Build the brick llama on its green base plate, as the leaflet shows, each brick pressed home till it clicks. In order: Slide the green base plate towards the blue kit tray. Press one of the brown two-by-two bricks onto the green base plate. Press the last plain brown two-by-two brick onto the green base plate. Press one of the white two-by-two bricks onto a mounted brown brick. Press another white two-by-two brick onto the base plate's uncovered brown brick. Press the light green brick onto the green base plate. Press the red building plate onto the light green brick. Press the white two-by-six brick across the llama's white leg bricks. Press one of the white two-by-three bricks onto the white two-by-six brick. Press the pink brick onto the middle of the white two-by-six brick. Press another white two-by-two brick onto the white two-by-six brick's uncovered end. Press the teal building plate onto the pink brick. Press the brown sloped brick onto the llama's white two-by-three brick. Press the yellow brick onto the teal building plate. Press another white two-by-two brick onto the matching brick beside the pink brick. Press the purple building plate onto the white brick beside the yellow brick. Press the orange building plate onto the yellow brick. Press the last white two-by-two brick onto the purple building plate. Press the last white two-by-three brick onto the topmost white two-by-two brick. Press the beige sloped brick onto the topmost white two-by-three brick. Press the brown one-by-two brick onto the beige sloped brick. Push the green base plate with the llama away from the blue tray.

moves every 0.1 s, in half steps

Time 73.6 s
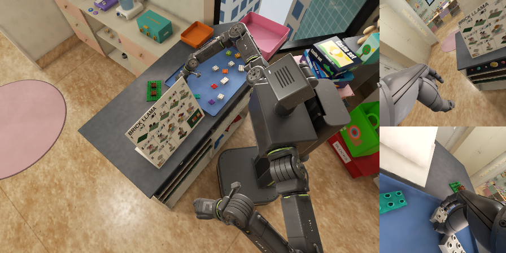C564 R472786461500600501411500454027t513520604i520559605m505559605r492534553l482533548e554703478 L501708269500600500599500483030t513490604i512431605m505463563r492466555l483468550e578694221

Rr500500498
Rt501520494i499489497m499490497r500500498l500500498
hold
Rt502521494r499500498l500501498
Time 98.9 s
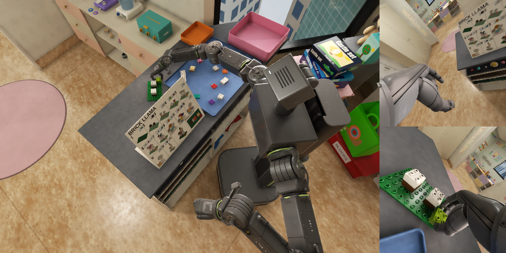C564 R432783477501600501400501492026t512518604i519557605m505557605r492536547l482535543e522716462 L501708269500600500599500483030t513490604i512431605m505463563r492466555l483468550e578695221

R504494498500502500500
R507494495501504502500
R508496492
R508496492501504502500
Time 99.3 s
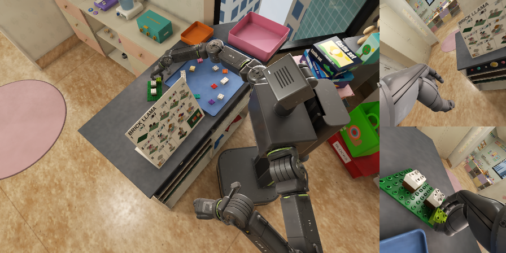C564 R432783476501600501400501494026t512518604i519557605m505557605r492536547l482535543e524715464 L501708269500600500599500483030t513490604i512431605m505463563r492466555l483468550e578695221

R504498494
R503502497500502500500
R501506497
R502510499
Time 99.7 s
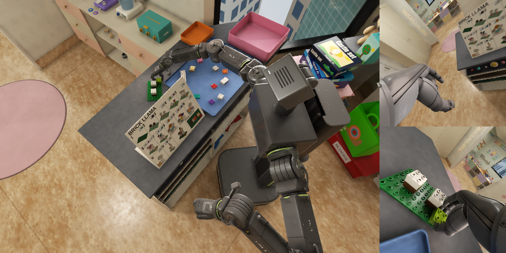C564 R432783475501600501400501495026t512518604i519557605m505557605r492536547l482535543e524715464 L501708269500600500599500483030t513490604i512431605m505463563r492466555l483468550e578695221

R502512499
R502516499
R502518499
R503518501
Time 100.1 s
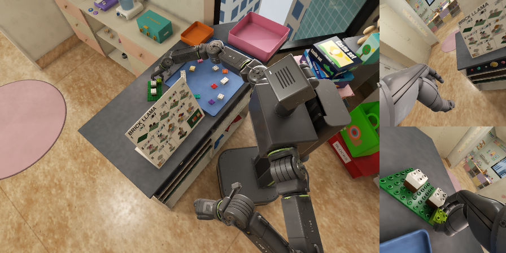C564 R432784475500600501400500495026t511518604i519557605m505557605r492536547l482535543e524715463 L502708269500600500599500483030t513490604i512431605m505463563r492466555l483468550e578694221

hold
hold
hold
R503504501t501511498i500495499m500495499
R503498501t500501500i500500501m500499500
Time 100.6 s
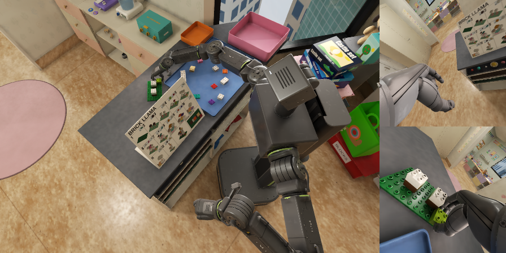C564 R432784475500600501400500495027t511517604i520557605m505557605r492536547l482535543e523716463 L502708269500600500599500483030t513490604i512431605m505463563r492466555l483468550e578694221

R503498501t500499500i500501500m500501500
R504494500t500499500i500502500m500502500
R504470498t500499500m500502500
R504442498t500498500i500503500m500503500
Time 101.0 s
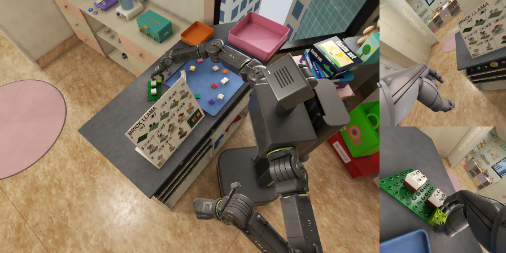C564 R432782475501600501400501495031t511515604i520559606m505559605r492536547l482535543e524715464 L501708269500600500599500483030t513490604i512431605m505463563r492466555l483468550e578695221

R502420499t501493500i500509500m500508500r500500502l500500502
R504418500t501495500r500499503l500499503
R502440499t501497500r500498506l500498505
Rm501502500r500499505
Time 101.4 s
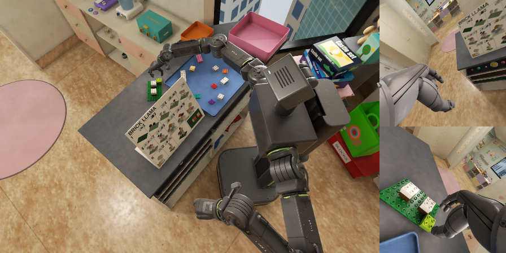C564 R433770475500600502400501495044t512511604i520567606m505567605r492534551l482533547e527709467 L502708269500600500599500483030t513490604i512431605m505463563r492466555l483468550e578695221

Rl500500503
Rr500500502l501500501
Rr500500502l501500501
Rl501500501
Rr500500502l500500501
Rl500500501
R504498498
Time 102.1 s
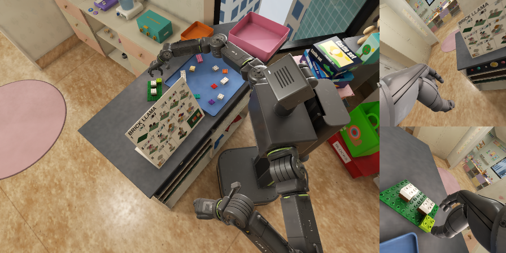C564 R432770475501600501400501495044t512511604i520568606m506567605r492534555l482533549e527709467 L501708269500600500599500483030t513490604i512431605m505463563r492466555l483468550e578695221

hold
hold
hold
hold
R503498501t500498500i499503500m499497499
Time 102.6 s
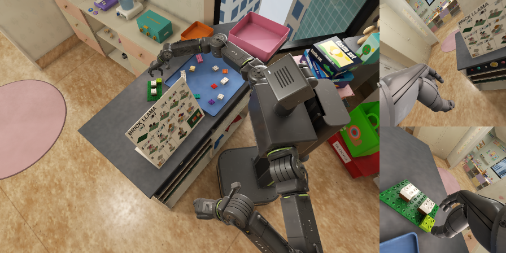C564 R433770475501600501400501495044t512511604i520568606m506567605r492534556l482533550e527709467 L501708269500600500599500483030t513490604i512431605m505463563r492466555l483468550e578695221

Rt500492501i497510501m499483490
Rt500484500i495517499m499472474
Rt501482499i495517498m500474466
Rt501486498i496512497m501486471
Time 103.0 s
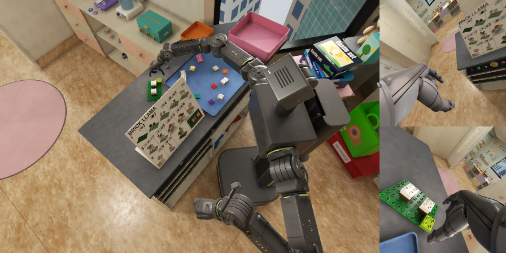C564 R433770475501600501400501495056t513494604i515586605m504538576r492534556l482533550e527709467 L501708269500600500599500483030t513490604i512431605m505463563r492466555l483468550e578695221

Rt500493498
Rm500498494
Rm500500495
Rt500501501i500498501
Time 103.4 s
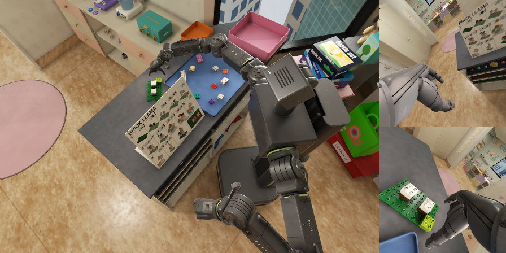C564 R433770475501600501400501495060t513490603i513589603m505536564r492534556l482533550e528709467 L501708269500600500599500483030t513490604i512431605m505463563r492466555l483468550e578695221

R514498496t500509500i499489499
R533498495500496500500t500513496i499482490
R568498491497490499500t500515489i500484488
R605498486495484498500t500512488i501490489
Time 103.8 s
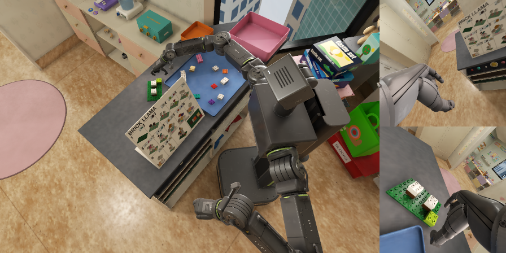C564 R439770474501600501400501492036t513505597i513570594m505537562r492534556l482533550e532708470 L501708269500600500599500483030t513490604i512431605m505463563r492466555l483468550e578695221

R637500481494478496500i500498495
R656500477491470495500t500504495i500498498
R664500476491464493500t500503500i500497499r500500499
R666500477488462492500t500501499i500499500r499500500
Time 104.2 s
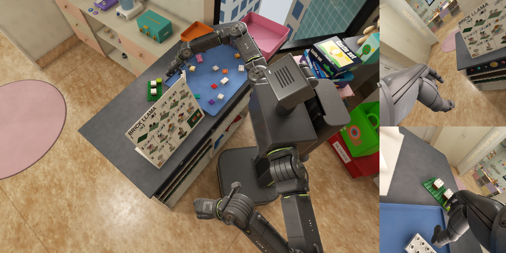C564 R465770471503600498403502475028t513511591i513567591m505537562r492534555l482533550e553702478 L502708269500600500599500483030t513490604i512431605m505463563r492466555l483468550e578695221

R668500476488460492500r499500500e617452514
R668502476486460493500t500500499r500500501e617460505
R668500476485460495500r501500500
R666502475485460495500
